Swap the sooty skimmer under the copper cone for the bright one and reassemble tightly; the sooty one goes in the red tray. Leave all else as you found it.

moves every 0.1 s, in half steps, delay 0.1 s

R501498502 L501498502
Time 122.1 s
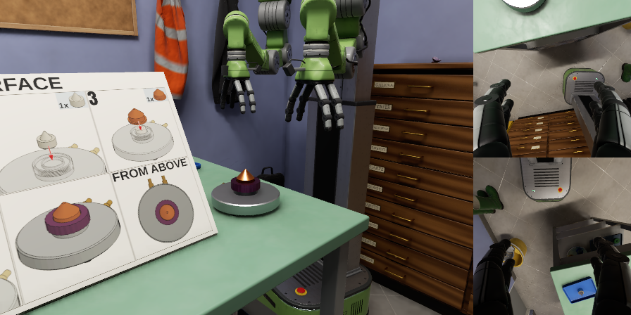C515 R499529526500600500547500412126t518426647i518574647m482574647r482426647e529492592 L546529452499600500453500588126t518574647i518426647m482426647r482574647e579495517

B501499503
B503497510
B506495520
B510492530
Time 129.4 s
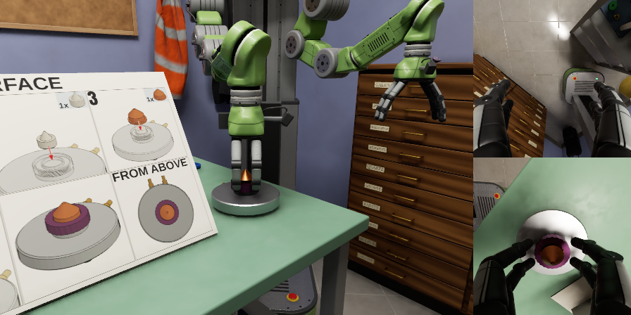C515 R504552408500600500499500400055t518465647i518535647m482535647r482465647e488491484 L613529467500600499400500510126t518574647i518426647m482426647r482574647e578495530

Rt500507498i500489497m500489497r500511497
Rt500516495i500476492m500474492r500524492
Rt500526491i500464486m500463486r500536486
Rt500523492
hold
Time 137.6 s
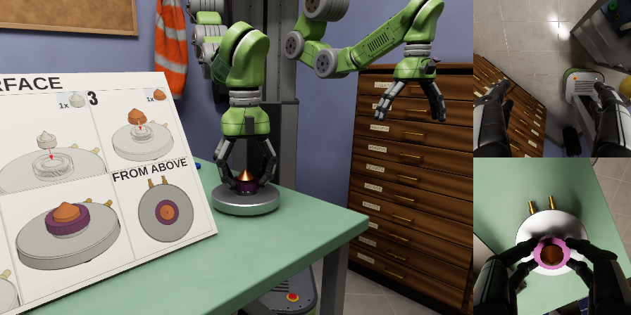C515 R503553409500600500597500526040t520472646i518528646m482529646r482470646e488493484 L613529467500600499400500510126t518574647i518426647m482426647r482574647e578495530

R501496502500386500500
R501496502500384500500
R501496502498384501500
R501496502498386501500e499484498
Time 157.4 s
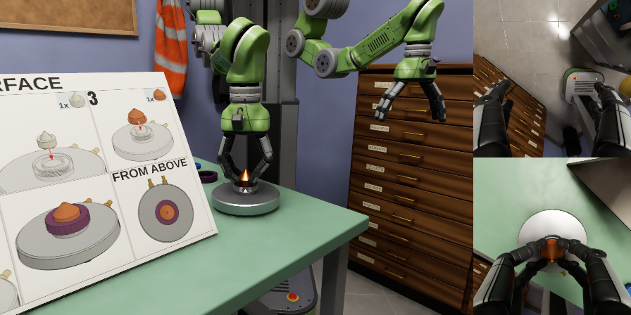C515 R504551408500600500401500517013t519486645i518514645m482516645r482485646e488485484 L613529467500600499400500510126t518574647i518426647m482426647r482574647e578495530

Rt500506497i500491496m500490496r500511496
Rt499505498
hold
hold
R499478503500502500500
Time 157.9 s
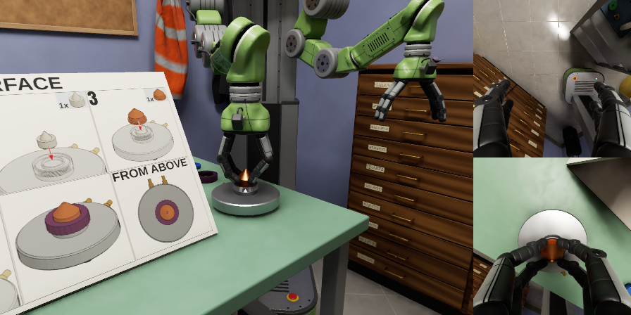C515 R504551408500600500401500517012t519486645i518514645m482515645r482485646e488485484 L613529467500600499400500510126t518574647i518426647m482426647r482574647e578495530

R497460506500504500500
R483450523500504500500t500507497i500489496m500489496
R467456545500506500500t500508497m500488496r500513495
R450478567500506500500t500509496i500487495m500486495r500515494
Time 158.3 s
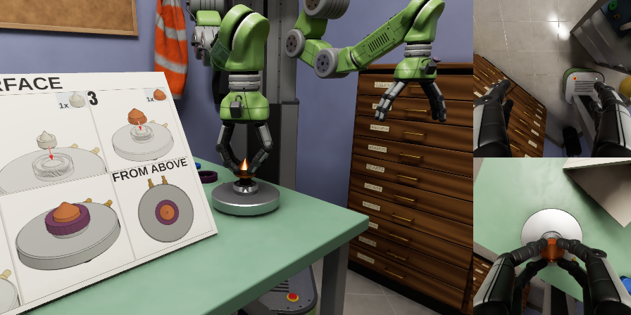C515 R502544410500600500402500519012t518486645i518514645m482515645r482485646e487485486 L613529467500600500400500510126t518574647i518426647m482426647r482574647e578495530

R436502584500506500500t500510496i500485494m500484494r500517493
R426514587503504501500
R417516578503504501500
R407518563503506501500
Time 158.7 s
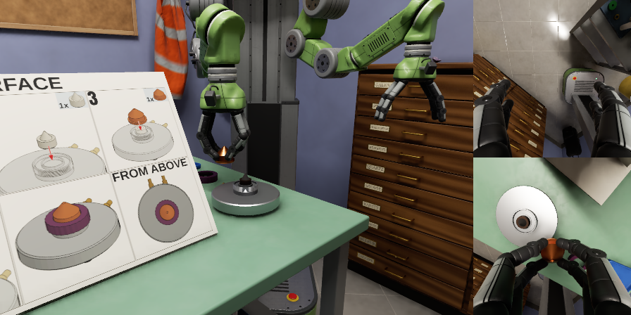C515 R490543425500600499403501523011t519487645i518514645m482515645r482485645e480494501 L613529467500600500400500510126t518574647i518426647m482426647r482574647e578495530

R398518547503506501500
R392516528503504501500
R390520511503504501500
R401532501503506501500
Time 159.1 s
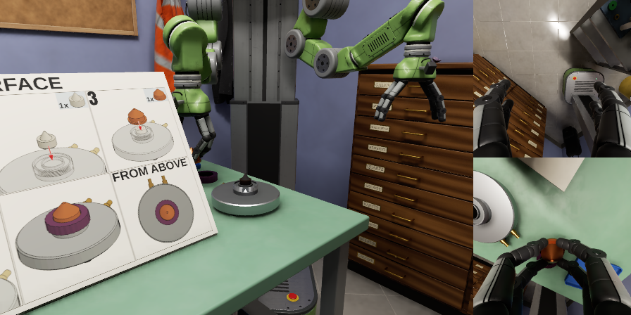C515 R470546435501600499403501526011t519487645i518514645m482515645r482485645e472498511 L613529467500600499400500510126t518574647i518426647m482426647r482574647e578495530

R418542496501506502500
R451548497
R482546500498504501500
R499536503
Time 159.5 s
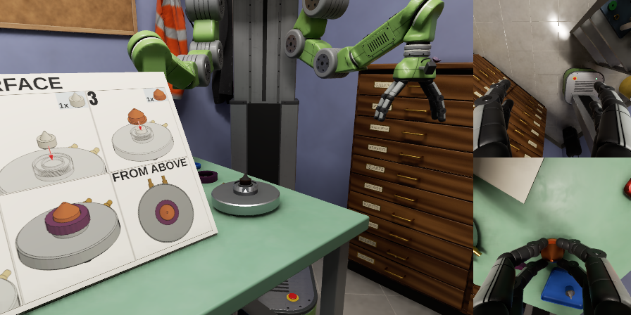C515 R453555434501600500404500530011t519487645i518514645m482515645r482485645e466500509 L613529467500600499400500510126t518574647i518426647m482426647r482574647e578495530

R501524502t499507497i500489495m500488495r500513495
R501514502t500502499i500496499m500496499r500504499
R499506503t500499500i500501500m500501500r500499500
R499502503t500499500i500501500m500501500r500499500
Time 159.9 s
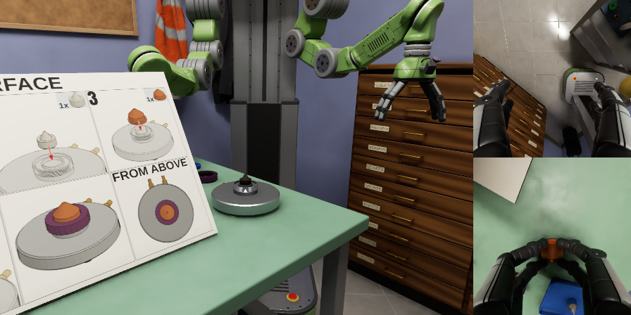C515 R453561434500600500405500531012t519486645i518514645m482515645r482485646e466503510 L613529467500600499400500510126t518574647i518426647m482426647r482574647e578495530

Rt500498500i500502500m500502500r500499500
Rt500498500i500502500m500502500r500498500
Rt500494500i500506500m500506500r500494500
Rt500490500i500510500m500510500r500490500
Rt499492501i500511501m500510501r500489501
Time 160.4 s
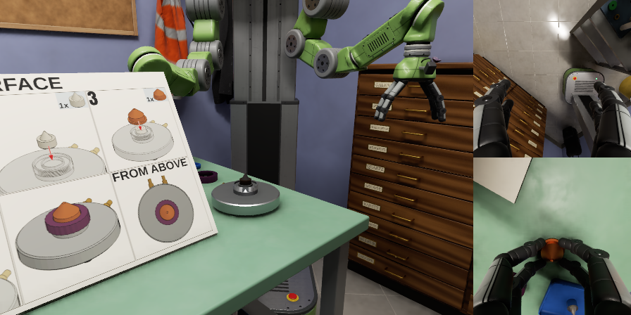C515 R453561434500600500405500531022t519481645i518519646m482520646r482481646e466503510 L613529467500600499400500510126t518574647i518426647m482426647r482574647e578495530

Ri500506501m500505501r500495501
Ri500502501m500501501
hold
R501492502i500499500
R501476502
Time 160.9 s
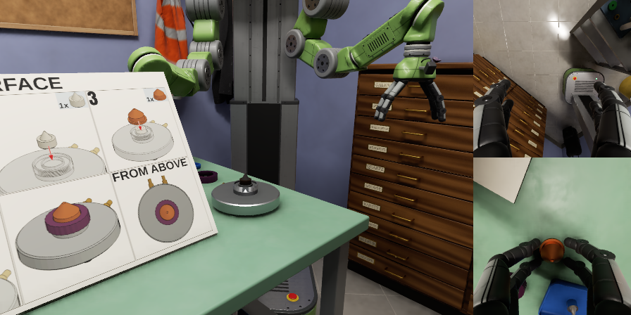C515 R453561434500600500405500531036t518475646i518527647m482526647r482474647e466503510 L613529467500600499400500510126t518574647i518426647m482426647r482574647e578495530

R504456503t500503500i500496500m500496500r500504500
R513436502t500503500i500494499m500494499r500506499
R535434506t500501500i500499500m500499500r500501500
R568450509t500502499i500496499m500496499r500504499
